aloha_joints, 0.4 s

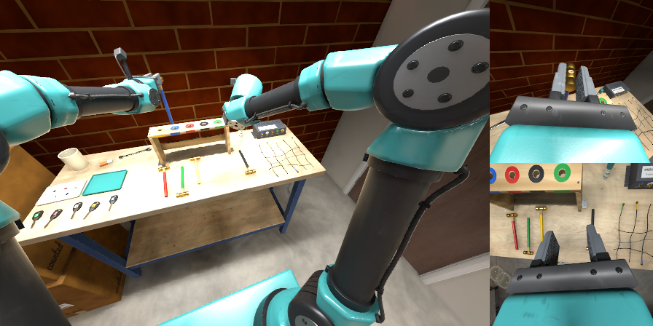R joints -18 15 114 -60 25 52, 641 -175 300, 66 10 -75, 14 -99 0, 48. L joints -20 30 88 -14 -20 -6, 797 82 428, 90 -43 1, -43 -90 0, 20. Camera 48 -27 626, 69 -23 -69, -32 -95 0
[-0.344, 0.515, 1.543, -0.241, -0.352, -0.102, 0.21, -0.311, 0.259, 1.995, -1.042, 0.430, 0.911, 0.51]

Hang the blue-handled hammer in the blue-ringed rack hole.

[-0.337, 0.535, 1.552, -0.245, -0.383, -0.101, 0.00, -0.311, 0.258, 1.995, -1.042, 0.430, 0.912, 0.51]
